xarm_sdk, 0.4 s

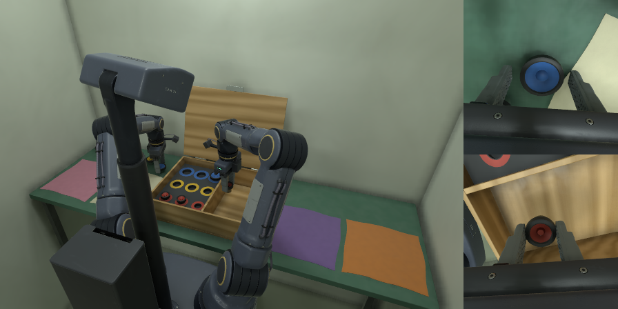R 396 -38 161, 0 0 -100, 99 -17 0, 37. L 577 369 33, 0 0 -100, -96 -27 0, 72. Base. Camera -417 -340 846, 79 28 -54, 34 -94 0
right.set_servo_cartesian([396.5, -37.6, 160.8, 179.9, 0.1, 80.1])
right.set_gripper_position(284)
left.set_servo_cartesian([576.9, 369.4, 33.4, -179.7, 0.1, -74.4])
left.set_gripper_position(554)
base.move(0.0, 0.0, 0.0)

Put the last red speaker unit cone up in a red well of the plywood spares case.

right.set_servo_cartesian([363.1, 45.2, 156.7, 180.1, -0.2, 80.1])
right.set_gripper_position(240)
left.set_servo_cartesian([576.8, 369.5, 30.0, -179.7, 0.1, -74.9])
